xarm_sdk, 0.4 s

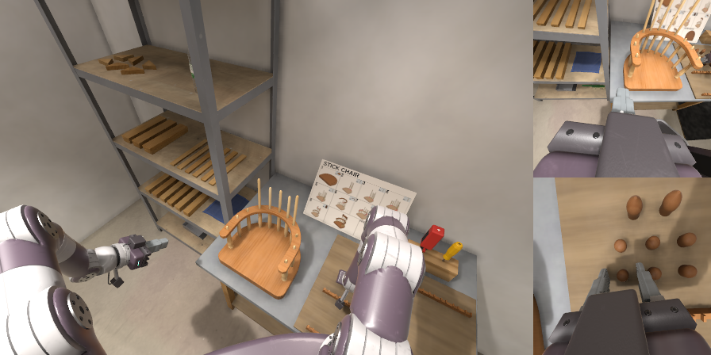R 353 -426 810, 33 -27 -90, -63 -77 0, 49. L 510 223 1074, 50 -65 -57, -81 -59 -3, 0. Base. Camera 24 -18 1774, 71 -16 -69, -22 -98 0
right.set_servo_cartesian([353.3, -425.6, 809.6, 180.0, -25.4, -39.3])
right.set_gripper_position(446)
left.set_servo_cartesian([510.3, 223.3, 1074.2, -176.8, -54.9, -56.5])
left.set_gripper_position(0)
base.move(0.0, 0.0, 0.0)

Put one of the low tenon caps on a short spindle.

right.set_servo_cartesian([353.7, -425.8, 809.7, 180.0, -25.4, -39.3])
right.set_gripper_position(0)
left.set_servo_cartesian([510.5, 223.0, 1074.2, -176.8, -54.9, -56.5])
left.set_gripper_position(3)
